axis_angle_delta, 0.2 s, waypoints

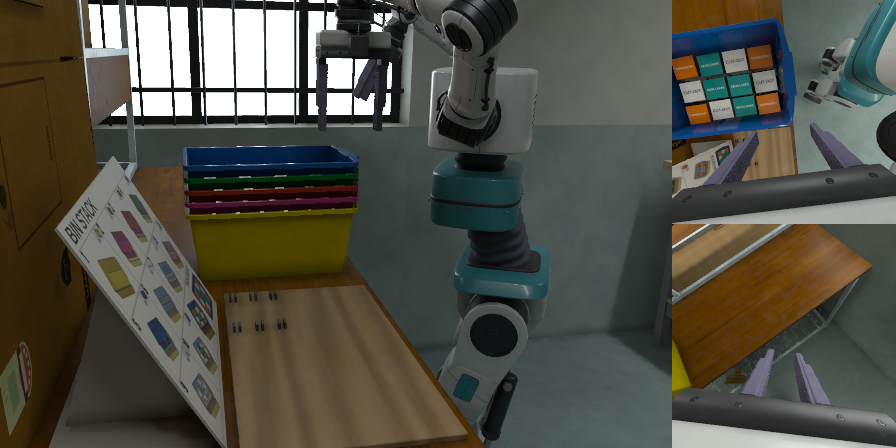R 424 -327 1209, 44 9 -89, -20 -96 -20, 38. L 251 330 1199, 2 -1 -100, -84 -54 -1, 95. Base. Camera -95 1447 1330, 30 -91 -27, -95 -32 2

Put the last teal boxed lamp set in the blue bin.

right position: 0.0 0.0 0.0; rotation: -0.87 -0.16 -0.47 0.1
left position: -1.6 -0.3 0.1; rotation: -0.04 1.00 -0.05 0.9
